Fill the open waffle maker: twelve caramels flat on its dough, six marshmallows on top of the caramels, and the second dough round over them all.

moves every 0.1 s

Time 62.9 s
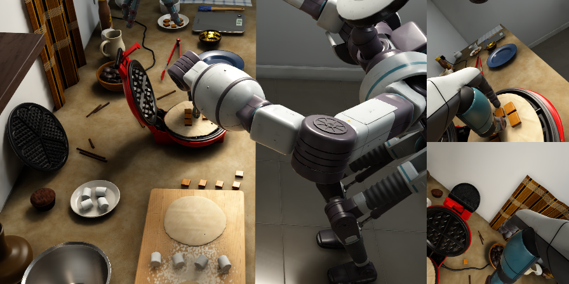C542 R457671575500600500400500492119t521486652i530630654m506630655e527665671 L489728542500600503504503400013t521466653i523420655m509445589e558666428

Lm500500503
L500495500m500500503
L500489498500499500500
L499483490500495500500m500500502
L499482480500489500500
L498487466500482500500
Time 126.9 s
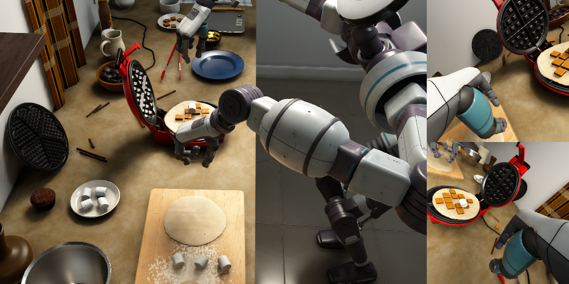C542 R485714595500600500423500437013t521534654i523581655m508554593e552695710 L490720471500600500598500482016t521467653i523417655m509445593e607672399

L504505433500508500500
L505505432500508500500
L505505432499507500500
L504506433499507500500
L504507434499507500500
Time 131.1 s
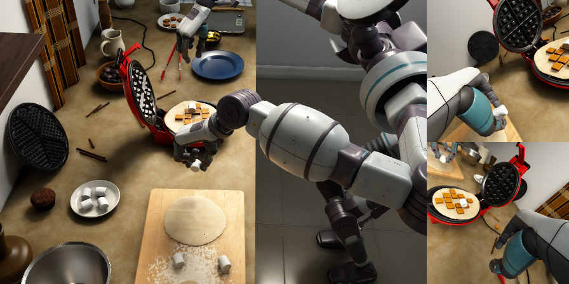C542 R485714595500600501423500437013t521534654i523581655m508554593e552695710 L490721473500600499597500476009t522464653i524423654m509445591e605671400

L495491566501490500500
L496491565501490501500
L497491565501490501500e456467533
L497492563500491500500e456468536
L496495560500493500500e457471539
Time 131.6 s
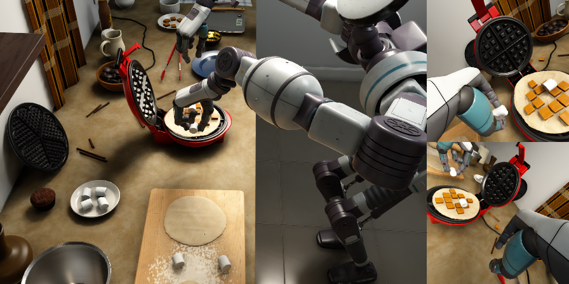C542 R485714595500600501423500437013t521534654i523581655m508554593e552695710 L487716509500600500600500496009t522464653i524423654m509445591e583653415

L496498551500494500500e464476535
L497502540501496500500
L499506526501498501500
L500509514
L500507505500499500500
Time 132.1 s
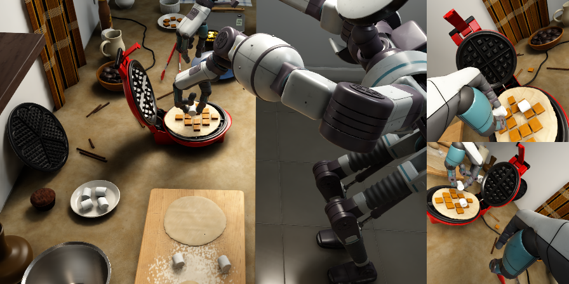C542 R485715595500600500423500437013t521534654i523581655m508554593e552695710 L486717528500600500600500502009t522464653i524423654m509445591e570645428

hold
hold
hold
L499506500500498500500
L499513500500496500500
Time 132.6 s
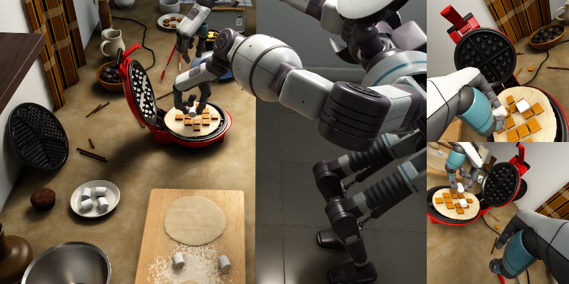C542 R485714595500600500423500437013t521534654i523581655m508554593e552695710 L486720528500600500600500505009t522464653i524423654m509445591e569645429

L499516500
L499513500
L500509500
L500506500
L500503500i500499500
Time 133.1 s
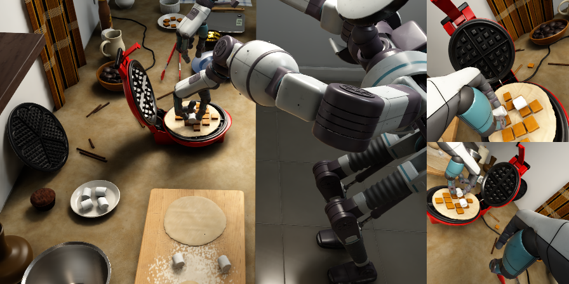C542 R485714595500600500423500437013t521534654i523581655m508554593e552695710 L486725528500600500600500507009t522464653i524423654m509445591e567646430

Lt500501500i500497500m500501501
Lt500502500i499495500m500500502
hold
hold
L500499500
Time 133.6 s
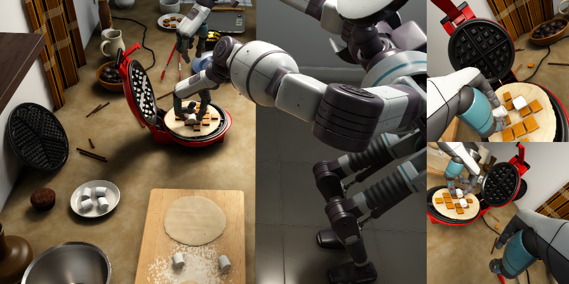C542 R485714595500600500423500437013t521534654i523581655m508554593e552695710 L486725528500600500600500507013t521465653i523419654m509445593e567646430

L500495500
L500489499t500502500i500498500e503499498
L501481494500501500500t500505500i499496500e509498494
L503476486500503500500e516500488
L506480470500507500500t500503500
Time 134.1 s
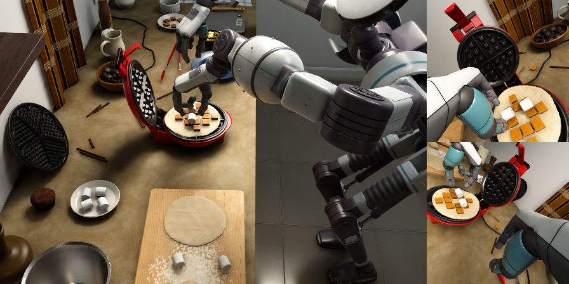C542 R485715595500600500423500437013t521534654i523581655m508554593e552695710 L486718526500600500600500505019t521469653i523415654m509445593e571646427

L508489453500510500500
L510499442500513500500i500499500
L510502440500515500500e549537456
L511505441500517499500e548542460
L511506441500517499500
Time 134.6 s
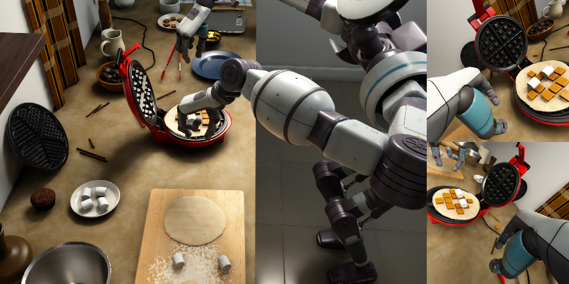C542 R485714595500600500423500437013t521534654i523581655m508554593e552695710 L491716498500600500598500481020t521470653i523414655m509445593e594661407

L510505441500518500500
L511505441500519500500
L511506441500520499500
L510506442500520499500
L510506442499520499500
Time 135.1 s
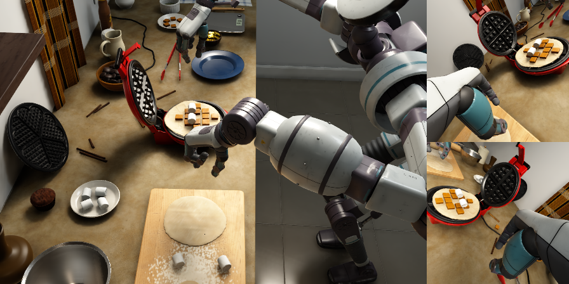C542 R485714595500600500423500437013t521534654i523581655m508554593e552695710 L497719468499600501586501449020t521470653i523414655m509445593e615678396

L510506442499520499500
L510505442499520499500
L510505442500519500500e510514497
L510506442500518500500e506511498
L511507441499518499500e502507499
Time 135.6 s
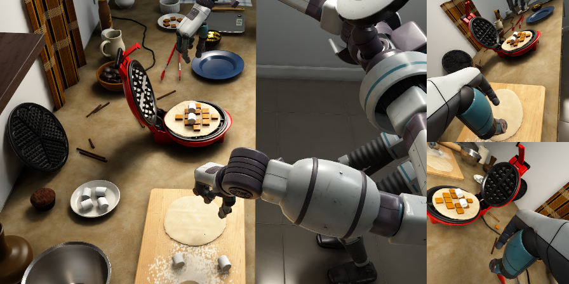C542 R485714595500600500423500437013t521534654i523581655m508554593e552696710 L502722435499600501562502421020t521470653i523414655m509445593e624687393

L510507442499517499500
L510509444499515499500
L508512453498512499500
L506514463498509499500
L503514477498505499500
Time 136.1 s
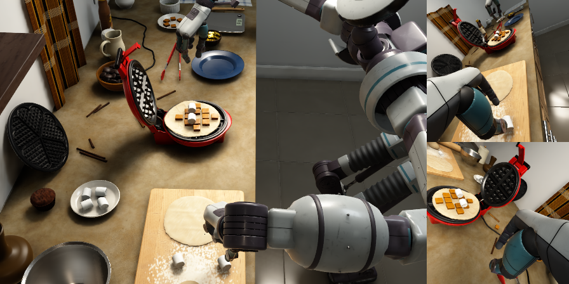C542 R485714595500600500423500437013t521534654i523581655m508554593e552696710 L507728411499600501543502410020t521470653i523414655m509445593e624688393

L502512489499503499500
L500508497
hold
hold
hold
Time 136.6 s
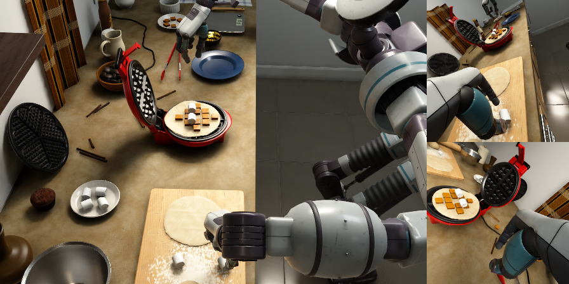C542 R485714595500600500423500437013t521534654i523581655m508554593e552696710 L507731409500600501542501409020t521470653i523414655m509445593e624688393

L500505500
L500511500500501500500
L500515500
L499515500
L500512500
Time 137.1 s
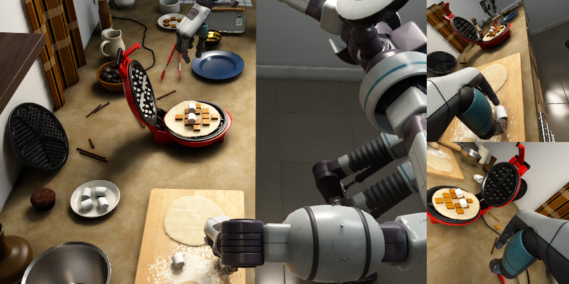C542 R485714595500600500423500437013t521534654i523581655m508554593e552696710 L507737409500600501541501409020t521470653i523414655m509445593e624689393

L500509500t500498500i500501500
L500505500t500495500i500504500
L500503500
Lt500496500i500504500
Lt500499500i500501500
Lm500501499
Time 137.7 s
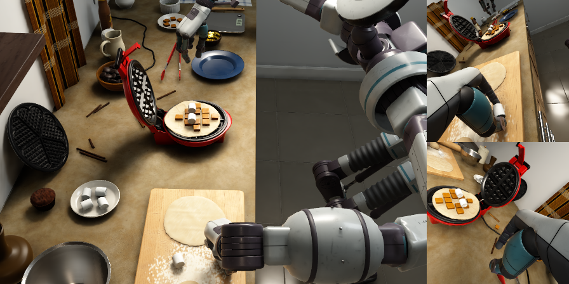C542 R485714595500600500423500437013t521534654i523581655m508554593e552696710 L507739409500600501541501409013t521465653i523418655m509446593e624689393

Lm500501498
L500499500t500499500i500501500
L500495500
L500489501
L499483508
L498479518500501500500
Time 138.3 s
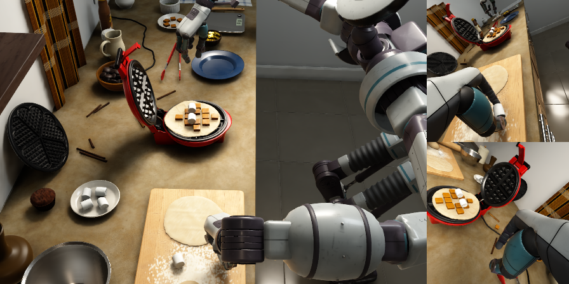C542 R485714595500600500423500437013t521534654i523581655m508554593e552696710 L507734411500600501541501409012t522465653i523419655m509446591e624689393

L496480534499503500500
L494483548500504499500e489493502
L493487559500504499500e488495502
L493490563501505500500t500499500e485493503
L493491565501506501500
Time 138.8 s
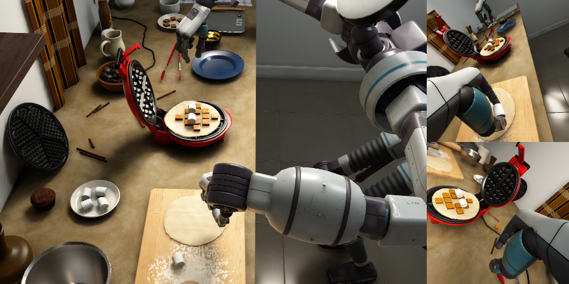C542 R485714595500600500423500437013t521534654i523581655m508554593e552695710 L504726438500600500534500406012t522464653i523419655m509446591e618685394

L493491565501506500500i500501500
L492491566501506500500
L492492566501506500500
L493492566501506500500
L493492566501507500500t500499500i500501500
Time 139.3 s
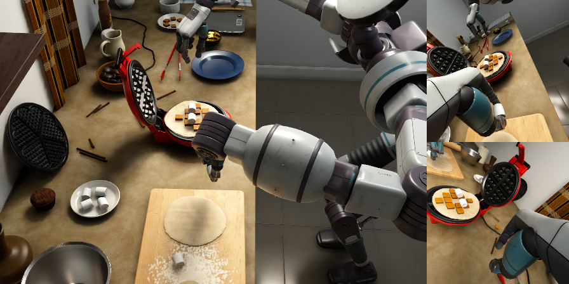C542 R485714595500600501423500437013t521534654i523581655m508554593e552695710 L500722472501600500523499403011t522464653i523419655m509446591e605676399

L493492565501507501500e465482516
L492493565501507501500e463484518
L492493566501506500500i500501500e461483521
L492492566501506500500t500499500e460482524
L493492566501506500500
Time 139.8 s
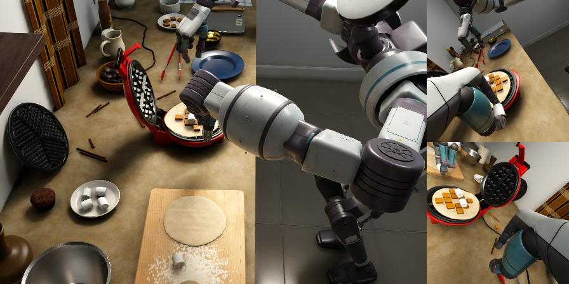C542 R485715595500600501423500437013t521534654i523581655m508554593e552695710 L496718506500600500512499401010t522463653i523419655m509446591e585666409

L493492565501506501500
L493494563501505501500i500501500
L493496559501504500500
L494499550501503500500t500499500
L495502540501502501500i500502500
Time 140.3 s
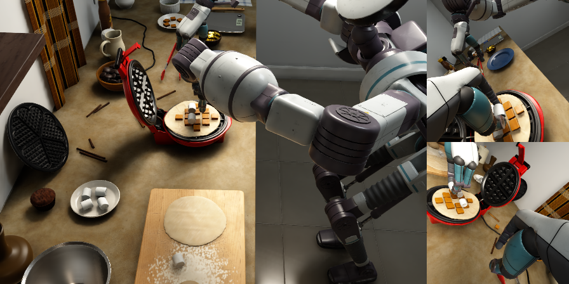C542 R485715595500600501423500437013t521534654i523581655m508554593e552695710 L493716535501600500504500400010t522463654i523420655m509446591e566657425

L497506526501502501500
L498508514t499498500
L499506505
Li500502499
L500500500t500498499
hold
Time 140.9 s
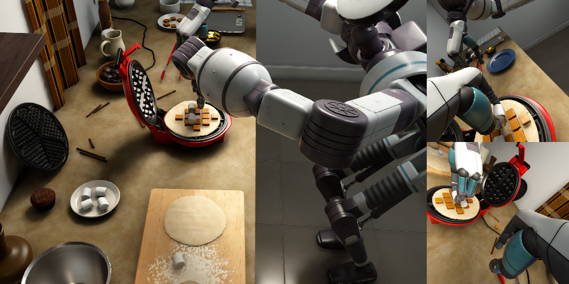C542 R485714595500600500423500437013t521534654i523581655m508554593e552695710 L493718541500600500503500400008t521462653i523421655m509446591e562656429

hold
L500507500500499500500
L501513500
L501516500500499500500
L500513500
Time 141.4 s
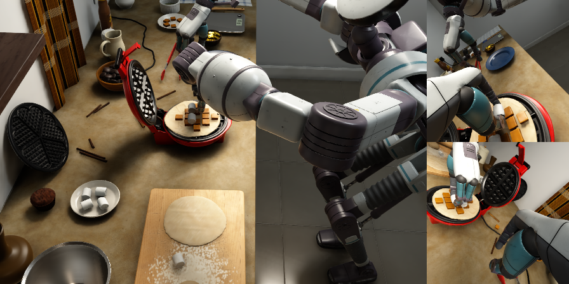C542 R485715595500600500423500437013t521534654i523581655m508554593e552695710 L493723541500600500504500400008t521462653i523421655m509446591e561658429

L500509500
L500506500
Lt501500500i500500501m500500501
Lt500504500i499497500
Lt500506500i499495500m499499502
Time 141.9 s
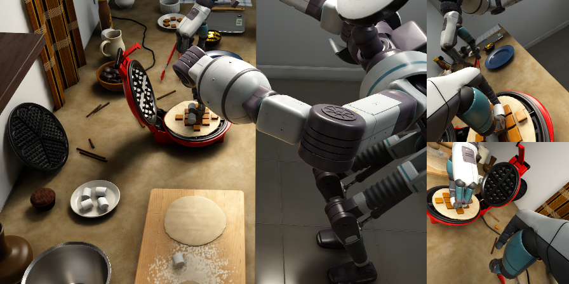C542 R485714595500600500423500437013t521534654i523581655m508554593e552695710 L493725541500600500504500400011t521464653i523420655m509446592e561659428

hold
hold
Li500499500
L500495500
L500489499t501501500i500499500
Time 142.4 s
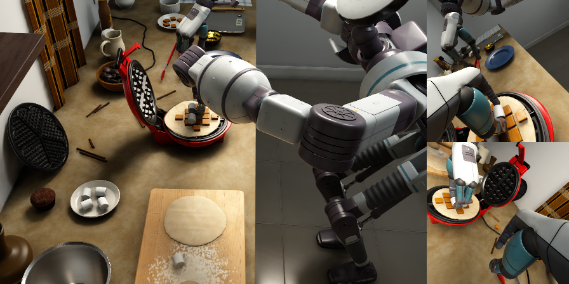C542 R485715595500600500423500437013t521534654i523581655m508554593e552695710 L493725541500600500504500400017t521468653i523416655m508445593e561659428

L499481495i500498500
L499477487500499500500t500502500
L497480469500498500500t500501500
L495489452500497500500
L494498439500497500500
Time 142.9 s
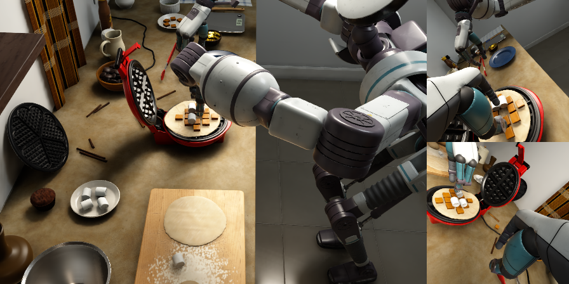C542 R485714595500600500423500437013t521534654i523581655m508554593e552695710 L491716526500600500507500400019t521469653i523415655m508445593e568658423

L494502435500496499500e528519472
L493503434500496499500
L493505435499495500500
L493505435499495500500
L494506435499495500500
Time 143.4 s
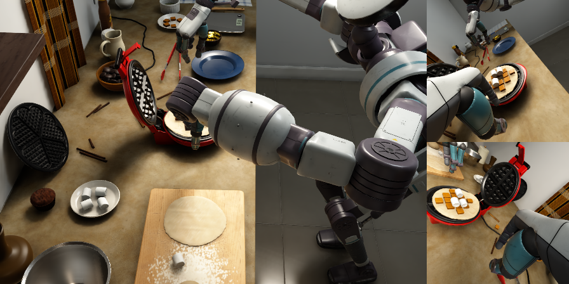C542 R485714595500600500423500437013t521534654i523581655m508554593e552695710 L488718493500600501515501401019t521469653i523415655m508445593e583667410

L494506434499495499500
L493506434499495499500
L493505435499495500500
L493506435499495500500
L493506435499495500500e513513492
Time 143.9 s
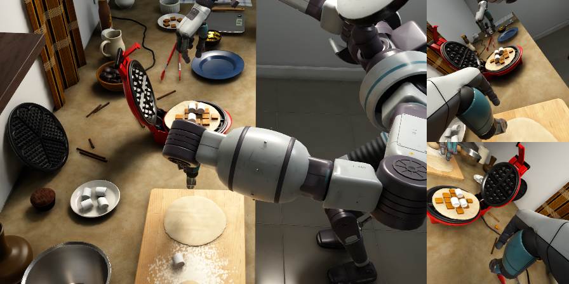C542 R485714595500600500423500437013t521534654i523581655m508554593e552695710 L485721459500600501523501403019t521469653i523415655m508445593e593672403

L493506435499495500500
L493506435499495500500
L493506435499496500500
L494508438499496500500
L494510442499496500500
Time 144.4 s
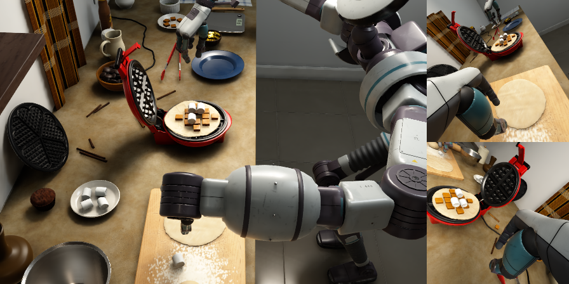C542 R485714595500600500423500437013t521534654i523581655m508554593e552695710 L482724429500600502530502405019t521469653i523415655m508445593e596677401

L494512452
L495513463498498500500
L497513477
L498512488
L499508496
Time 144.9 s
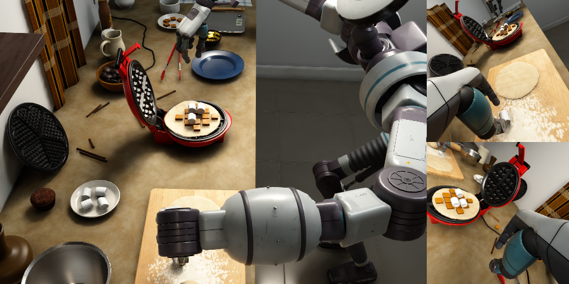C542 R485714595500600500423500437013t521534654i523581655m508554593e552695710 L480730411500600500533501406019t521469653i523415655m508445593e594679402

hold
hold
hold
L499505501500501500500
L498510501500502500500
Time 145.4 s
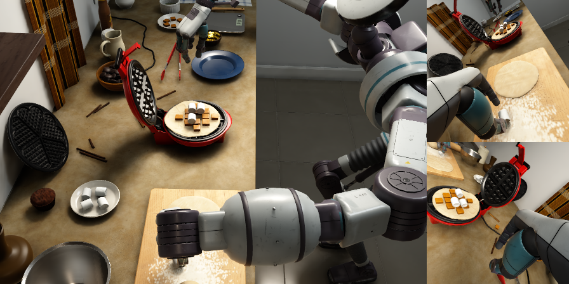C542 R485714595500600500423500437013t521534654i523581655m508554593e552695710 L480732412500600500533500405019t521469653i523415655m508445593e594679402

L498514500
L499514500
L500511500
L500508500
L500505500
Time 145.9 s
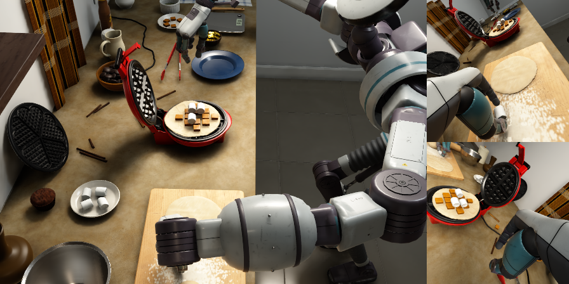C542 R485714595500600500423500437013t521534654i523581655m508554593e552695710 L480738411500600500532500405019t521469653i523415655m508445593e593681402

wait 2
Lt500499500i500502500
Lt500495500i500505500
hold
L500501500i500504500
Lt499500500i500501500m500501499
